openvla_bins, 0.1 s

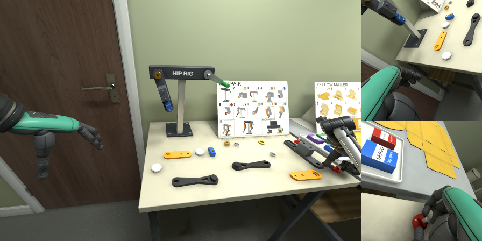R 620 199 522, -4 87 49, 95 19 -26, 12, tips 18 27 107, 17 65 108, 6 44 66, -10 40 59, -21 40 53. L -262 91 323, -4 87 48, -54 39 -75, 96, tips 15 12 123, 21 -106 124, 4 -106 125, -13 -107 122, -28 -104 102. Base. Camera 405, 4 -87 -48

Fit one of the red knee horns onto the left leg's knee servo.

117 120 128 140 109 118 0 128 128 128 128 128 128 128 128 128 128 128 128 128 128 128 128 128 128 128 128 128 255 128 128 128 128 128 128 128 128 128 128 128 128 128 128 128 128 128 128
